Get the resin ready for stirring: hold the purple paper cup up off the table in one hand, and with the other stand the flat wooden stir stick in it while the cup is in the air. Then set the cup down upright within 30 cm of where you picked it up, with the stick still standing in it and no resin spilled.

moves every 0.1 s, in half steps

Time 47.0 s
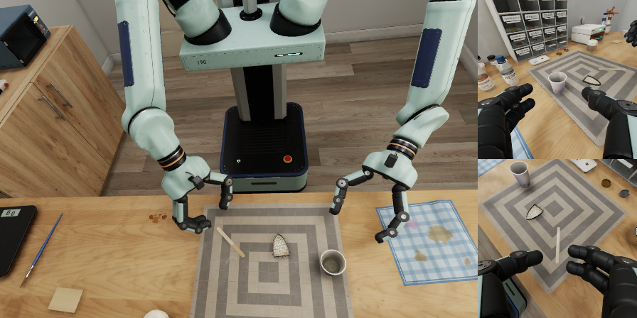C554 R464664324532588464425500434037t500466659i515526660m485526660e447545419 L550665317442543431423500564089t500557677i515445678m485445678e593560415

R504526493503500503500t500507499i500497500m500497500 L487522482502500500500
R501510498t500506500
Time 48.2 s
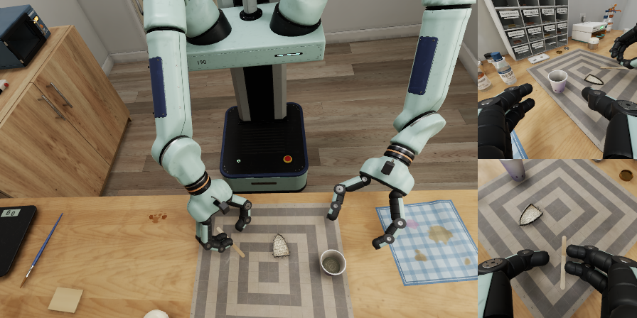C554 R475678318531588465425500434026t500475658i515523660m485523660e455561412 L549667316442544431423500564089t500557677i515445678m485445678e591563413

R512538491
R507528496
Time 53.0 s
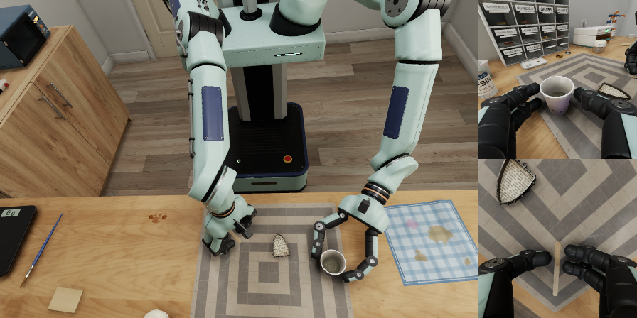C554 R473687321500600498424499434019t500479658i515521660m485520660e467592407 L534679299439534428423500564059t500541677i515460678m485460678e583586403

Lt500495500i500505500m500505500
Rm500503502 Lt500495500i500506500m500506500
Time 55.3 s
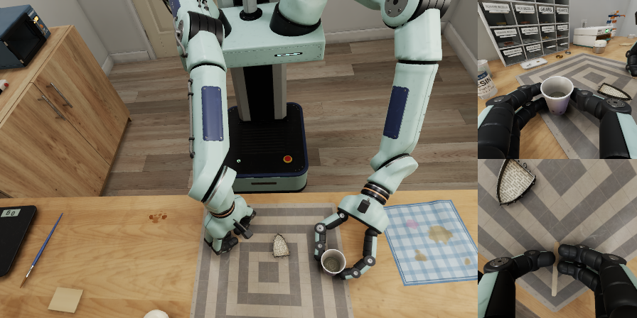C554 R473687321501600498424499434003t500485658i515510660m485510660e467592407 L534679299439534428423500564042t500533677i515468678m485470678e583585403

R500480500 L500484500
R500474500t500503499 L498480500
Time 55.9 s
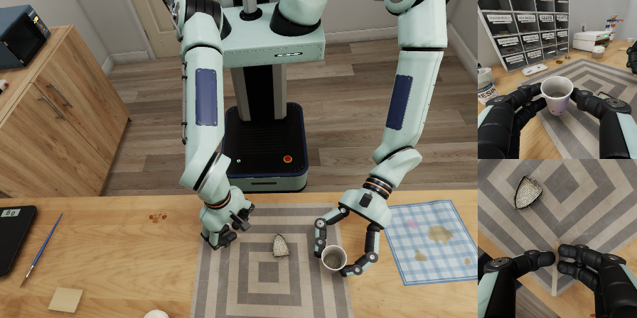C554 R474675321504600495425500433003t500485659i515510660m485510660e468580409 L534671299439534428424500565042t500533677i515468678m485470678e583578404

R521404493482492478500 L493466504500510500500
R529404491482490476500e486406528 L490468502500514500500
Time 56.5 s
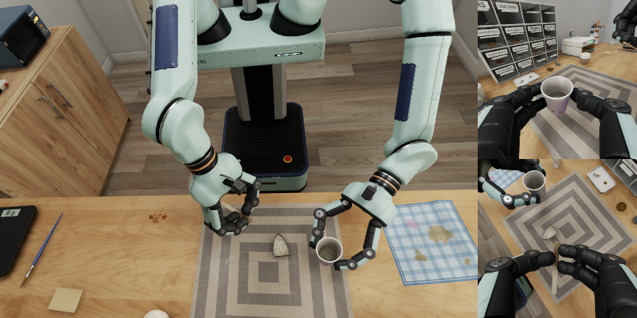C554 R486645316532592476433504426002t500485659i515510661m485510659e462554417 L530661300430534437433500574042t500533676i515468678m485470678e582573405

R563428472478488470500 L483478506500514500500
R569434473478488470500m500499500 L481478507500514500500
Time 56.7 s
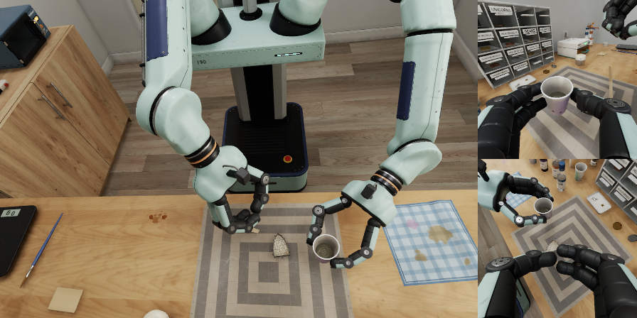C554 R491639314540587472436505423000t500488658i515508660m485509659e459550418 L529659301428534440436500577042t500533676i515468678m485470678e581572405

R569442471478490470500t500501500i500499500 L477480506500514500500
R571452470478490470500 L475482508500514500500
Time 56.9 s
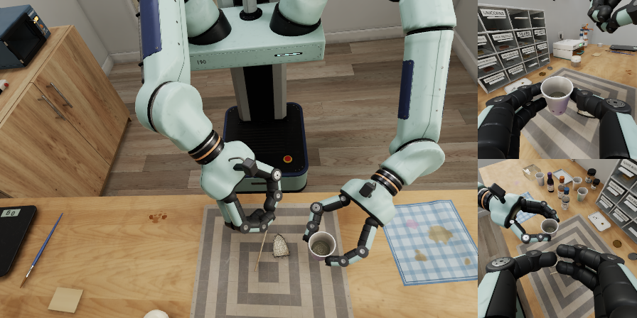C554 R501631310552578467441505420000t500488657i515507659m485509659e457550418 L526657302424534445441500581042t500533676i515468678m485470678e580572405

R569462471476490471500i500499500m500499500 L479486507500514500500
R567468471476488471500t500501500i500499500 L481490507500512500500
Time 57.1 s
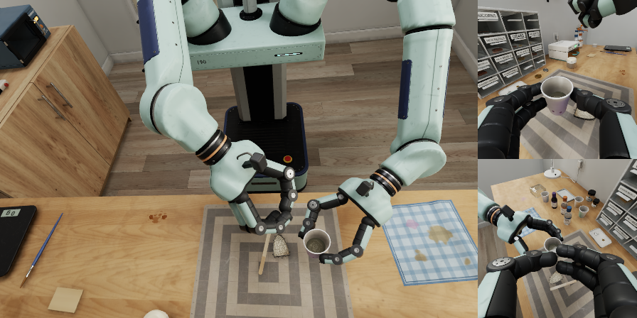C554 R507627307559572464443505418000t500489657i515507659m485508659e454551417 L524655303422534447444500583042t500533676i515468678m485470678e579572405

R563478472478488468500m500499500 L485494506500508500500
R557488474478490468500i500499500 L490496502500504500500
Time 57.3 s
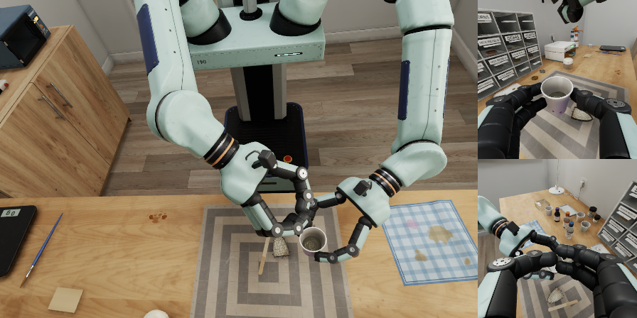C554 R516623304570560460449503414000t500489657i515506659m485508659e451554414 L522654304420534451448500585042t500533676i515468678m485470678e578572404

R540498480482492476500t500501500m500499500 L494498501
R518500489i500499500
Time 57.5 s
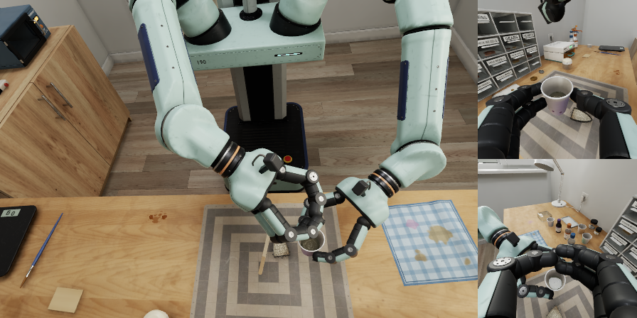C554 R521622301576550459452502413000t500489657i515506659m485507659e449558412 L521654304420534451448500586042t500533676i515468678m485470678e578572404

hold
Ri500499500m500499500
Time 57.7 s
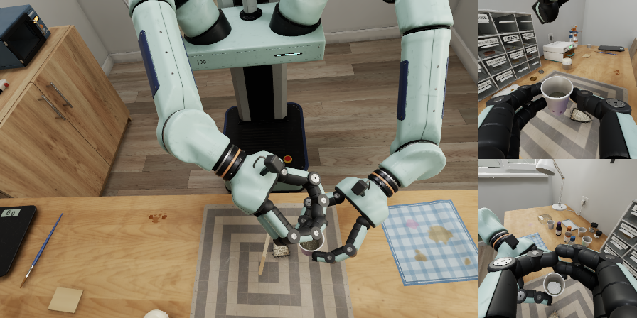C554 R522622301577549459452501412000t500490657i515506659m485507659e448560411 L521654304420534451448500586042t500533676i515468678m485470678e578572404

R499502502500502500500
R493510512502508501500t500496501i500504501m500504501 L509500502
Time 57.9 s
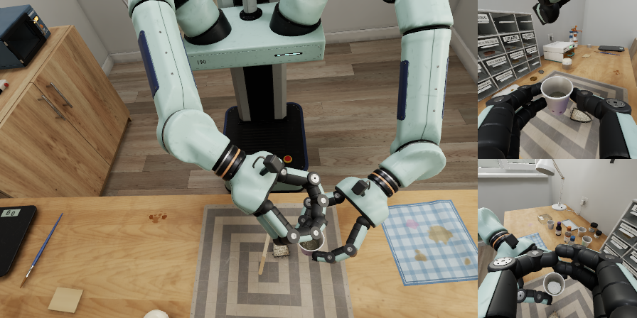C554 R521623301577549458452501413000t500490657i515505659m485506659e448559411 L521654304420534451448500586042t500533676i515468678m485470678e578572404

R485518524505514503500t500490501i500513501m500512501 L519498503
R478530536507522502500t500486502i500517501m500516501 L532498506
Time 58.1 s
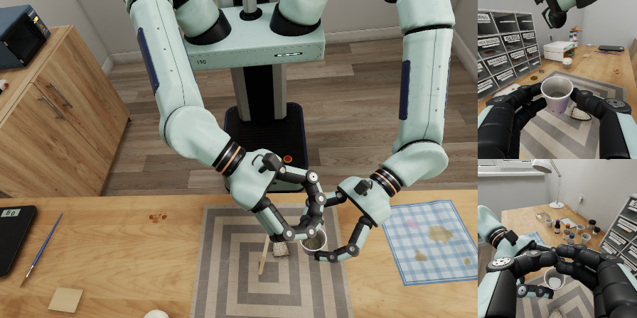C554 R520625303574550455447502415001t500486658i515509660m485510660e447555413 L523654304420534451448500586042t500533676i515468678m485470678e579572405

R473536542507526504500t500489501i500514500 L538498505
R471542542510528506500t500494500 L541500506
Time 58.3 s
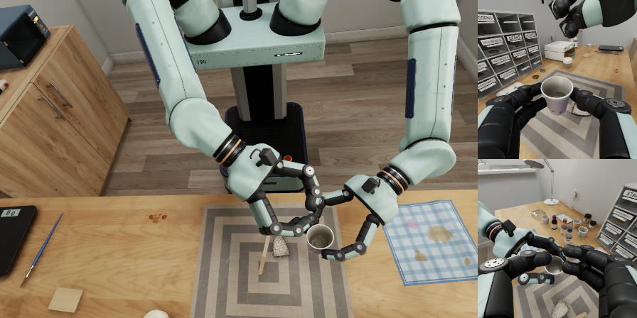C554 R517628307569552450439504421020t500477659i515520660m485520660e443549416 L527654305420534451448500586042t500533676i515468678m485470678e581572405

R473540540510528506500m500503500 L539500507
R477534532507524504500 L530500505
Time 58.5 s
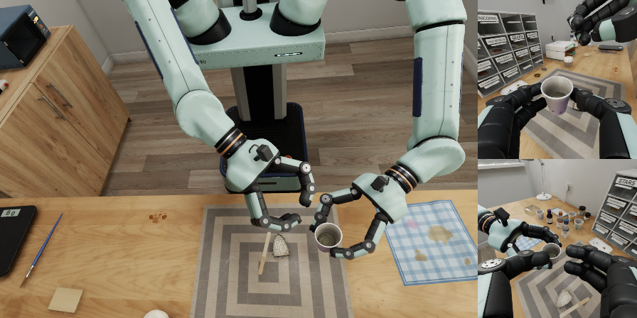C554 R514633311562555445431505428025t500476659i515523660m485523660e440546418 L531654305420534451448500586042t500533676i515468678m485470678e583572406

R482524521505518503500 L515500502
R489516515505512503500 L506500501
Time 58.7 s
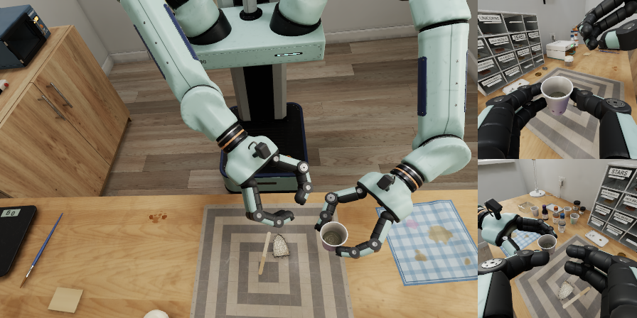C554 R512636314558557441426506433026t500475659i515523660m485523660e436545418 L533654306420534451448500586042t500533676i515468678m485470678e584572406

R495514514505510503500 L504500499
R495514514504510501500e516488508 L506500501
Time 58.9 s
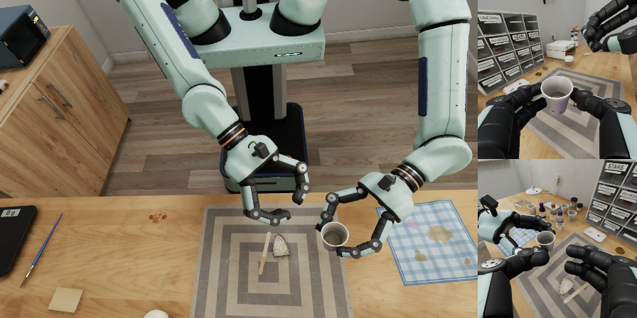C554 R511637315555558440424506436026t500475659i515523660m485523660e436545419 L533654306420534451448500586042t500533676i515468678m485470678e584572406

R493516514504510501500e529484509 L506500501
R491514513502510501500e541480515 L504500501
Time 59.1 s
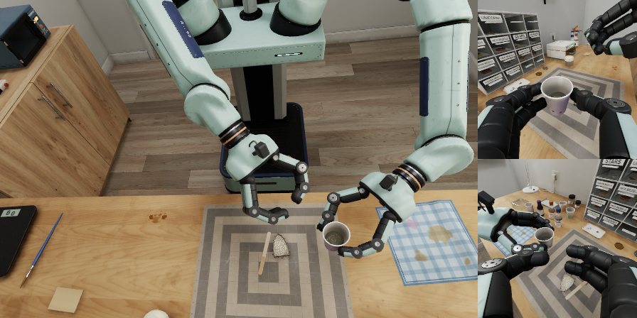C554 R510639316553559439422507438026t500475659i515523660m485523660e439543420 L534654306420534451448500586042t500533676i515468678m485470678e584572406

R491516515505514503500e565476521 L502498501
R486526518507522504500e587476528
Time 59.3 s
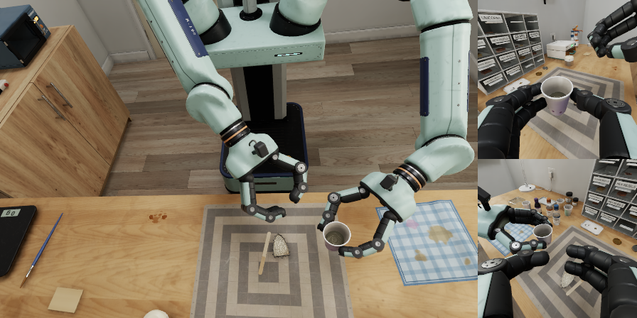C554 R509641318550561438419507442026t500475659i515523660m485523660e445541422 L534654306420534451448500586042t500533676i515468678m485470678e584572406

R482532521507528504500e600478531
R481538523508532506500e607488533
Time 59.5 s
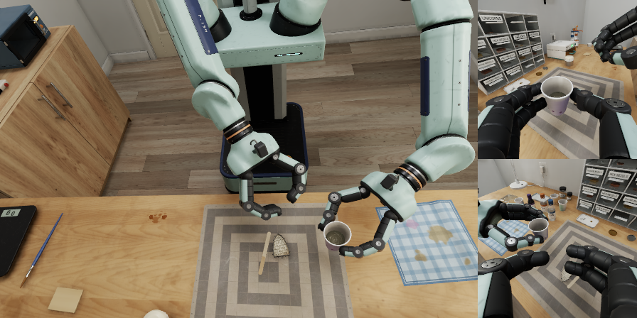C554 R507644320543563435414508450026t500475659i515523660m485523660e454538425 L535654306420534451448500586042t500533676i515468678m485470678e584572407

R479540522510536508500e614498536 L500500500
R480542519512538507500e619510539
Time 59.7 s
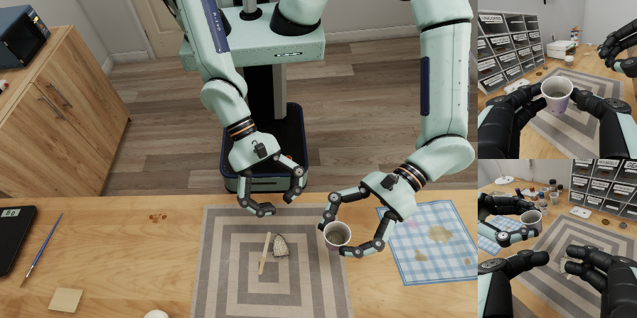C554 R505649322533566433408507462026t500475659i515523660m485523660e465538428 L535654306419534451448500586042t500533676i515468678m485470678e584572406

R483540516512538505500e619522539
R487542514510538508500e609532535
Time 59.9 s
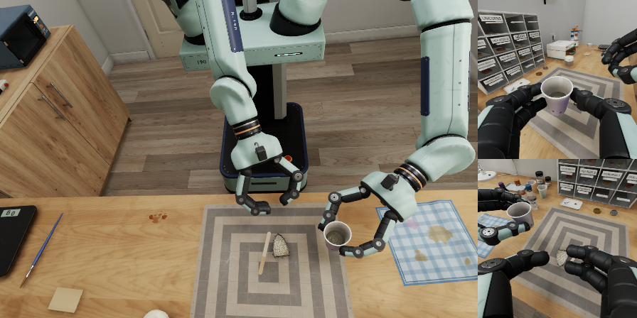C554 R502653324523570432404507475026t500475659i515523660m485523660e477540432 L535654306419534451448500586042t500533676i515468678m485470678e584572406

R490540509510538508500e591538527
R491540506512538507500
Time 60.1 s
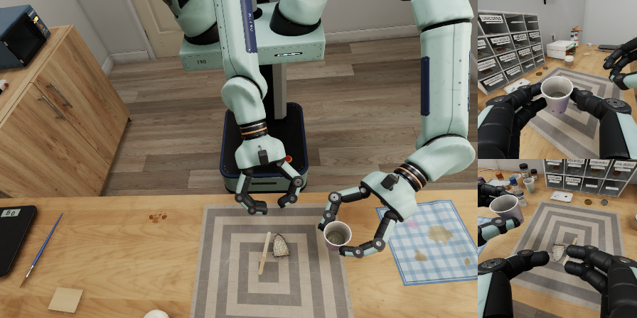C554 R501657325512573433401506488026t500475659i515523660m485523660e486543434 L535654306420534451448500586042t500533676i515468678m485470678e584572406

R492540502512538507500
R493536498510534506500e532540494
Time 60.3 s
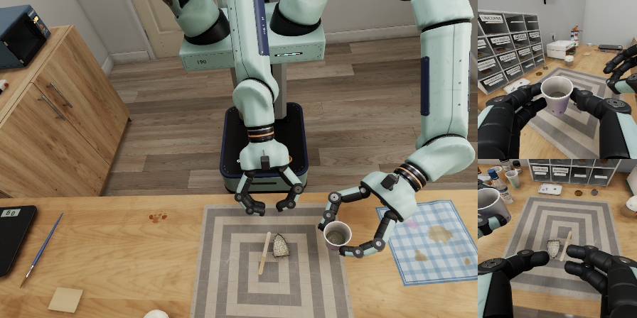C554 R500661325501576435400504502026t500475659i515523660m485523660e491547435 L535654306420534451448500586042t500533676i515468678m485470678e584572406

R499530494508528506500e516536488
R496526493505522505500e504530483
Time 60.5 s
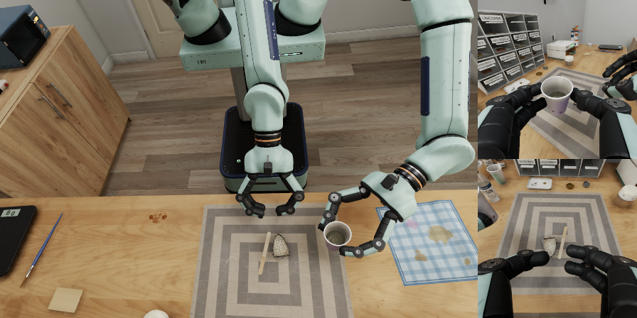C554 R499665325493578438401501513026t500475659i515523660m485523660e493551434 L535654306420534451448500586042t500533676i515468678m485470678e584572406

R496526493502514501500
R499516494502506500500
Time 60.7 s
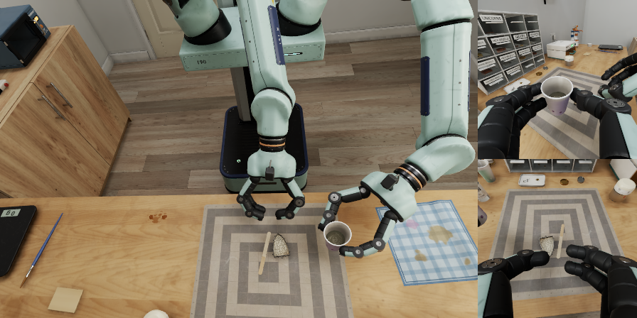C554 R499667324489579439402500518026t500475659i515523660m485523660e493554432 L535654306420534451448500586042t500533676i515468678m485470678e584572406

hold
hold
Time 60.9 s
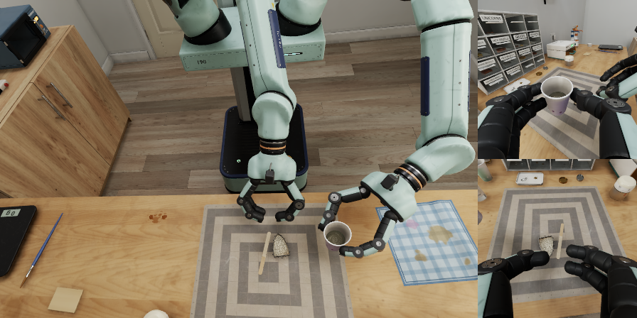C554 R499668324489579440402500519026t500475659i515523660m485523660e492555431 L535654306420534451448500586042t500533676i515468678m485470678e584572406

hold
hold
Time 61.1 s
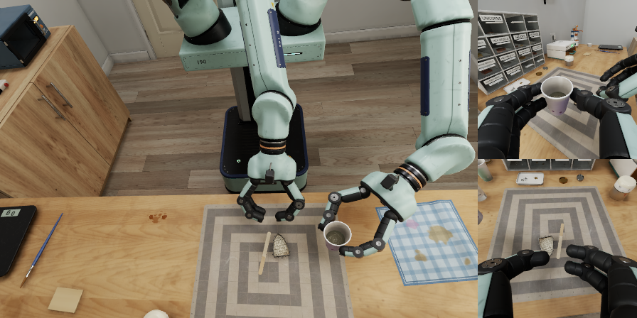C554 R499668324489579440402500519026t500475659i515523660m485523660e492555431 L535654306420534451448500586042t500533676i515468678m485470678e584572406

R498510476e483516480
R494520450e462536454
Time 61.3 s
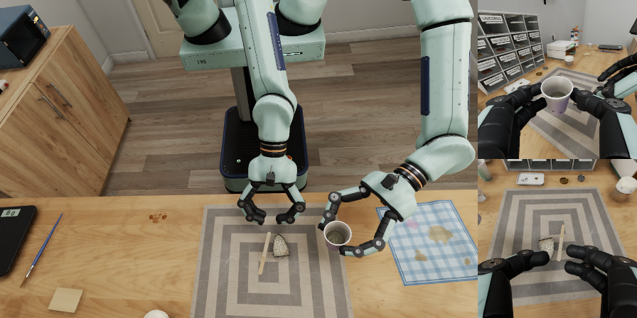C554 R499670321489579440402500519026t500475659i515523660m485523660e491556429 L535654306420534451448500586042t500533676i515468678m485470678e584572406

R489532431e448554439
R492536426498500500500e444566438
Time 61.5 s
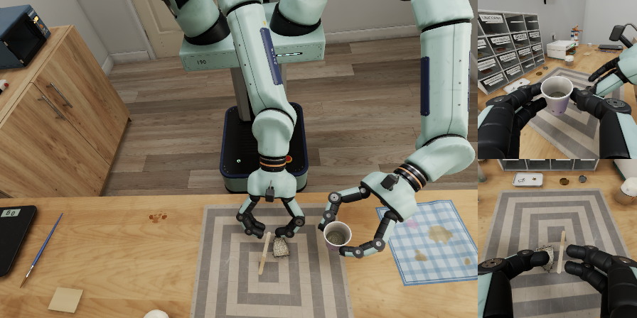C554 R497673313488579440402500519026t500475659i515523660m485523660e486561423 L535654306420534451448500586042t500533676i515468678m485470678e584572407

R494540435 L500498500500502500500
R494540450498500500500 L500500500
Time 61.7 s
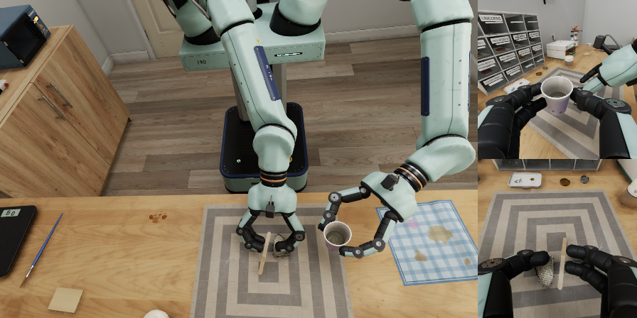C554 R497677307488579440402499520026t500475659i515523660m485523660e480569417 L535654306419534452449500586042t500533676i515468678m485470678e584572406

R497538470
R501532485
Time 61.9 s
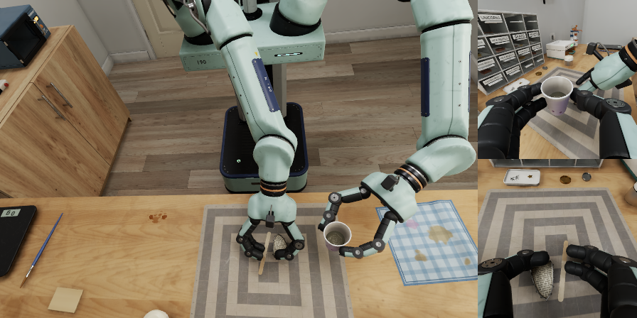C554 R496681304487579440402499520026t500475659i515523660m485523660e479575414 L535654306419534452449500586042t500533676i515468678m485470678e584573406

R501524496
R502518500
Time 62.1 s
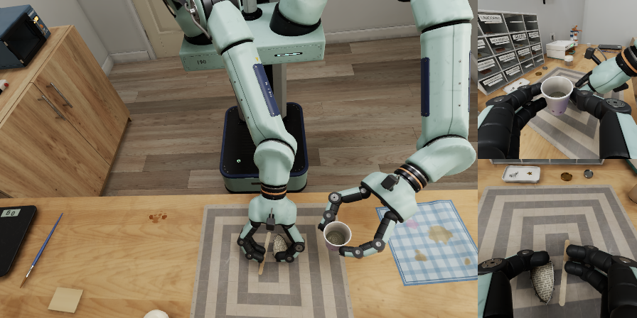C554 R496684303488579439402499519026t500475659i515523660m485523660e479578414 L535654306419534452449500586042t500533676i515468678m485470678e584573406

R500510500
hold
Li500503500m500502500
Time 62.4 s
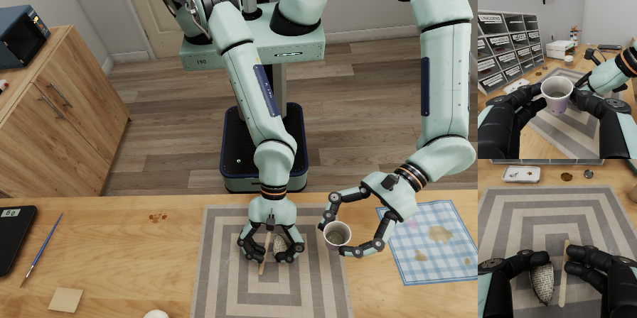C554 R496684303488578439402499519025t500475659i515523660m485523659e479579414 L535654306419534452449500586042t500533676i515468678m485470678e584573406

Rm500501502
hold
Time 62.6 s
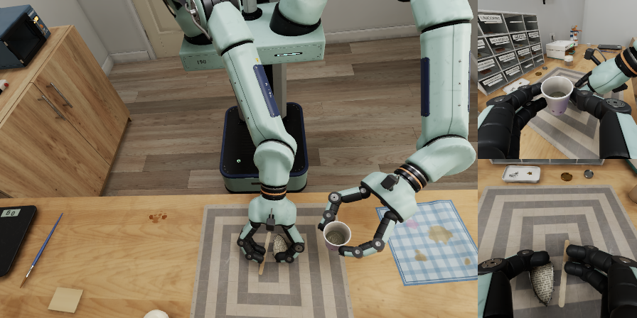C554 R496684303488578439402499519025t500475659i515523660m485523659e479579414 L535654306419534452449500586041t500533676i515468678m485470678e584573406

R498506509
R495508520
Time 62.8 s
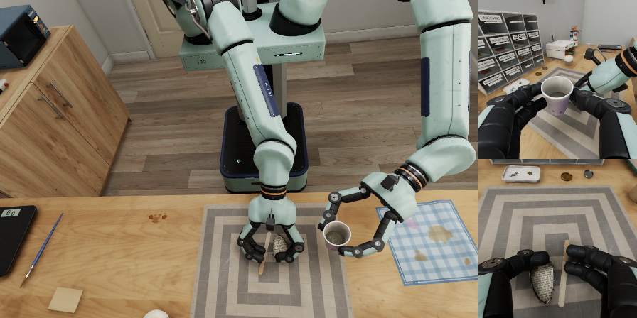C554 R496684304488578439402499519025t500475659i515523660m485522659e479578414 L535654306419534452449500586041t500533676i515469678m485470678e584573406

R490508535m500502503
R485508549m500503503
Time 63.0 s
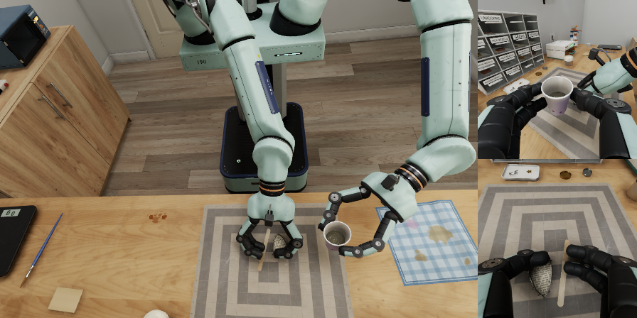C554 R496684307488578439402500519025t500475659i515523660m485521659e481575416 L535654306419534452449500586041t500533676i515469678m485470678e584573406

R481508558m500504503
R480508562m500505504
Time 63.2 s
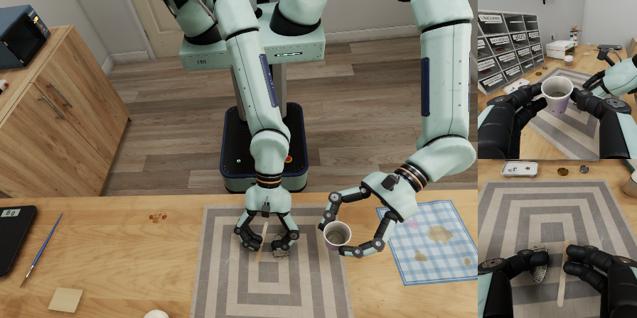C554 R494684313488578439402500519025t500475659i515523660m485521659e485570419 L535654306419534452449500586041t500533676i515469678m485470678e584573406

R480508562
R480508562m500506504
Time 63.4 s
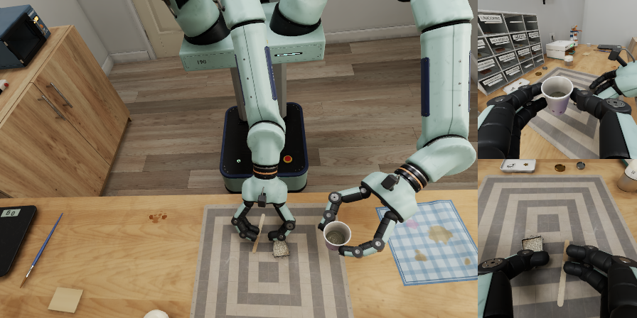C554 R492684319488578439402500519025t500475659i515523660m485521659e490567423 L535654306419534452449500586041t500533676i515469678m485470678e584573406

R482508554
R487508540m500506504
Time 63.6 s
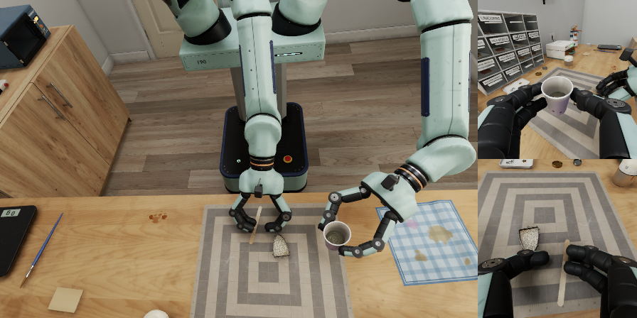C554 R491684324488578439402500519025t500475659i515523660m485522659e495565428 L535654306419534452449500586041t500533676i515469678m485470678e584573406

R491502523m500506504
R495492512
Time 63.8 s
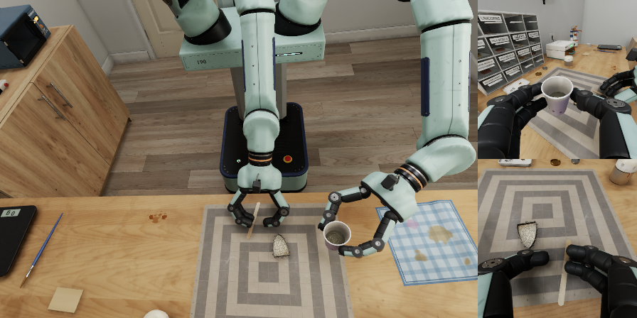C554 R490683327488578439402500519026t500475659i515523660m485524660e497564430 L535654306419534452449500586041t500533676i515469678m485470678e584573406

R495486505506502499500
R498480500514504497500m500502501e417456463
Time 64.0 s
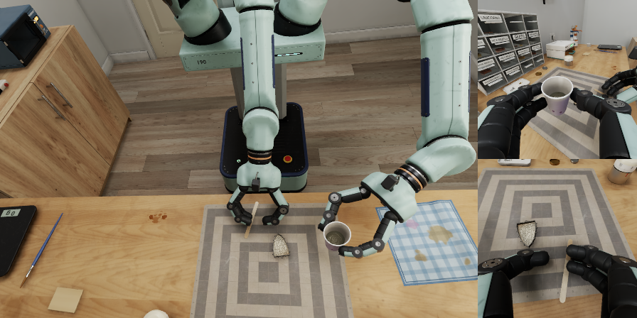C554 R490682328488579440402499519028t500475659i515523660m485527663e495561429 L535654306419534452449500586041t500533676i515469678m485470678e584573406

R497474497519504495500m500497498e389458449
R495474497525502494500m500496497e378470448
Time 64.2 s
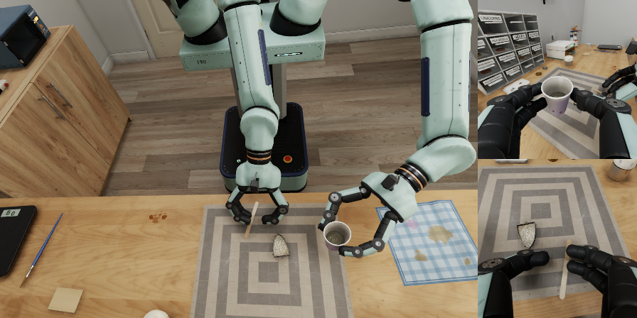C554 R489680328488583446402500521028t500475659i515523660m485527663e484557424 L535654306419534452449500586041t500533676i515469678m485470678e584573406

R493472496531502492500e372488447
R489474497535504491500e377508450
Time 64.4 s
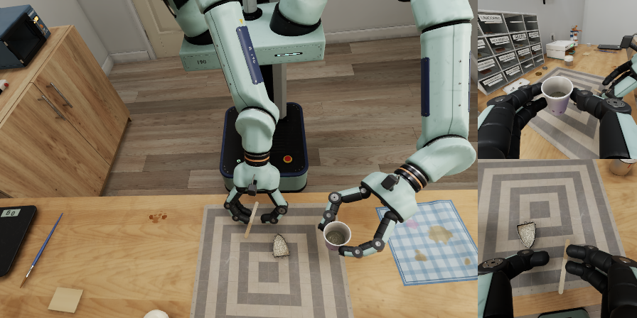C554 R489677328489589455402499522026t500475659i515523660m485524661e471555419 L535654306419534452449500586041t500533676i515469678m485470678e584573406

R484480496536506489500e387530451
R483486498534504489500e407546455
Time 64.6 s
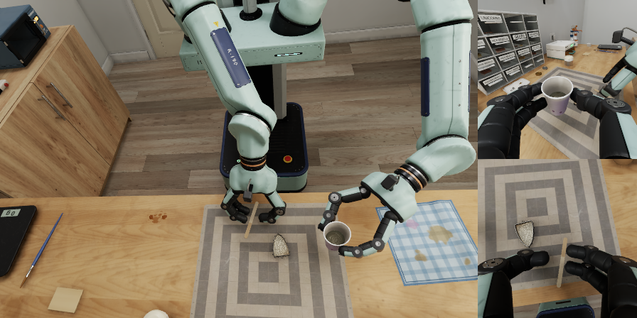C554 R488675327492594467403500524026t500475659i515523660m485524660e460558414 L535654306419534452449500586041t500533676i515469678m485470678e584573406

R483492498531502490500e428550466
R487496499523502492500e453544477
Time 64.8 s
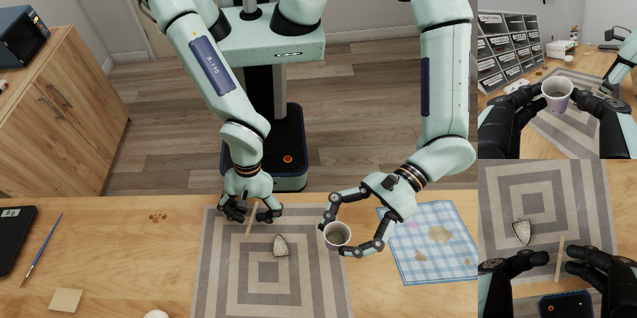C554 R486674328495597478403500525026t500475659i515523660m485524660e452563411 L535654306419534452449500586041t500533676i515469678m485470678e584573406

R492498500512502497500e478526487
hold
